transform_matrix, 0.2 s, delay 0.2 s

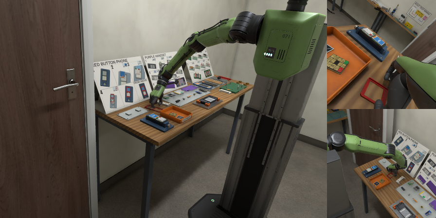R 96 -607 17, 3 1 -100, 97 23 3, 31, tips 16 15 108, 16 79 108, 6 43 75, -10 40 66. Base. Camera 1046 276 584, -69 -60 -40, -68 72 10
matrix: -0.232 0.972 0.028 0.096 0.973 0.232 0.008 -0.607 0.001 0.029 -1.000 0.017; gripper: 0.031; thumb: 0.016 0.015 0.108; index: 0.016 0.079 0.108; middle: 0.006 0.043 0.075; ring: -0.010 0.040 0.066
base: 0.000 0.000 0.000

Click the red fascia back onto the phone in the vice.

matrix: -0.233 0.972 0.028 0.096 0.972 0.233 0.010 -0.607 0.003 0.029 -1.000 -0.003; gripper: 0.032; thumb: 0.015 0.015 0.108; middle: 0.006 0.044 0.075
